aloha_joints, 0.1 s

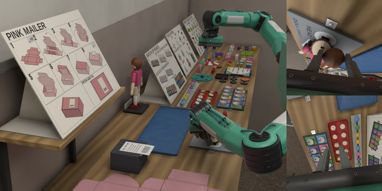R joints 142 73 -124 121 110 -97 -34, 435 -385 254, -1 -1 -100, 98 -19 -1, 23. L joints 73 53 -87 120 105 -51 -31, 455 81 63, -12 -68 -72, 99 -1 -16, 52. Torso joints 558. Base. Camera 538 1589 773, 11 -93 -34, -99 -12 1
[1.276, 0.919, -1.514, 2.092, 1.827, -0.892, -0.538, 0.47, 2.477, 1.276, -2.172, 2.115, 1.914, -1.697, -0.600, 0.21, 0.558, 0.000, 0.000, 0.000]

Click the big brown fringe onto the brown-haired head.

[1.206, 0.962, -1.498, 2.146, 1.871, -0.821, -0.817, 0.38, 2.476, 1.274, -2.172, 2.113, 1.914, -1.697, -0.601, 0.21, 0.558, 0.000, 0.000, 0.000]
